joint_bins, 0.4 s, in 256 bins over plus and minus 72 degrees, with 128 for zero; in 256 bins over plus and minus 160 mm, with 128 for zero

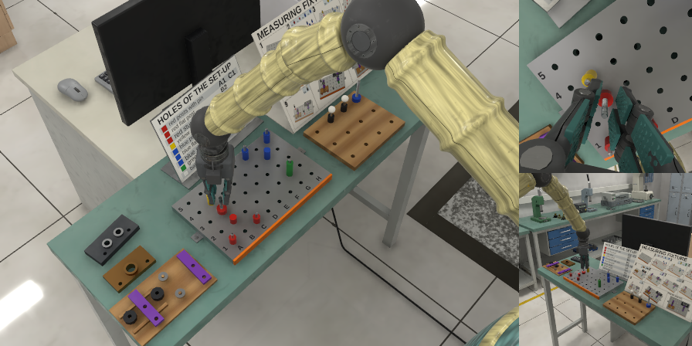R joints 118 -2 15 83 -19 -37 68, 840 -71 88, 0 1 -100, -69 -73 -1, 20. Torso joints 767. Camera 136 356 1212, 48 -38 -79, -64 -77 -3

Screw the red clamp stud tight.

123 138 144 127 99 120 57 47 128
